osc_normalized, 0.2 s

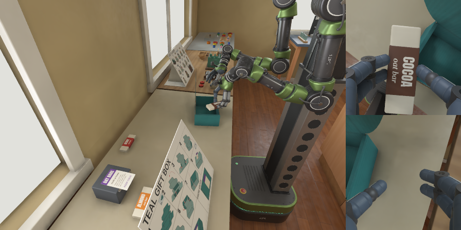R 435 -222 985, 55 15 -82, 26 -97 0, 46, tips 0 -32 146, 12 31 146, -12 31 147. L 418 132 1026, 26 12 -96, 44 -90 1, 35, tips 0 25 145, 12 -27 147, -12 -27 146. Base. Camera 558 1026 1554, 10 -82 -57, -99 -10 -3

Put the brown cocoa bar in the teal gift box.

[0.003, 0.000, -0.002, 0.000, 0.000, 0.000, 0.27, 0.000, 0.000, 0.000, 0.000, 0.000, 0.000, 0.000, 0.000, 0.000, 0.064, -0.290, -0.082, 0.009, -0.023, -0.177, 0.68, 0.000, 0.000, 0.000, 0.000, 0.000, 0.000, 0.000, 0.000, 0.000, 0.000, 0.000, 0.000]
